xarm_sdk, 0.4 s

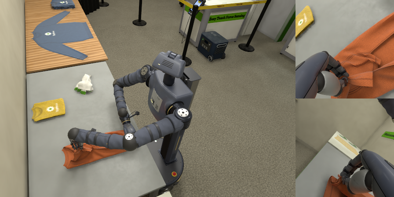R 296 80 845, 1 55 -84, 1 84 55, 0, tips 11 48 120, 17 57 125, 4 58 125, -12 51 121, -27 53 109. L 635 26 888, 0 29 -96, 1 96 29, 0, tips 11 -48 120, 17 -59 126, 2 -57 126, -12 -50 122, -28 -53 109. Base. Camera 624 785 2026, -35 -63 -69, -91 42 8
right.set_servo_cartesian([296.2, 80.2, 845.4, 147.0, -0.1, 179.3])
right.set_gripper_position(0)
right.move_thumb(10.7, 48.1, 120.5)
right.move_index(17.1, 57.2, 125.4)
right.move_middle(4.3, 57.7, 125.2)
right.move_ring(-12.3, 50.9, 121.4)
right.move_little(-27.5, 52.7, 109.3)
left.set_servo_cartesian([635.5, 26.4, 888.2, 163.3, -0.1, 179.7])
left.set_gripper_position(0)
left.move_thumb(11.3, -47.8, 120.3)
left.move_index(16.8, -59.3, 125.9)
left.move_middle(2.5, -57.5, 125.8)
left.move_ring(-12.3, -50.2, 122.0)
left.move_little(-28.0, -52.5, 109.0)
base.move(0.0, 0.0, 0.0)

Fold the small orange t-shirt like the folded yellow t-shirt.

right.set_servo_cartesian([297.1, 69.8, 833.9, 139.3, -0.1, 178.9])
right.move_thumb(19.3, 70.0, 108.7)
right.move_index(19.9, 39.1, 118.0)
right.move_middle(4.9, 48.2, 120.9)
right.move_little(-27.0, 53.3, 109.3)
left.set_servo_cartesian([635.5, 1.7, 852.3, 157.6, 0.0, 171.9])
left.move_thumb(18.3, -69.8, 109.3)
left.move_index(19.3, -37.9, 117.0)
left.move_middle(4.5, -46.5, 120.9)
left.move_ring(-12.2, -50.1, 122.0)
left.move_little(-27.9, -52.5, 109.0)
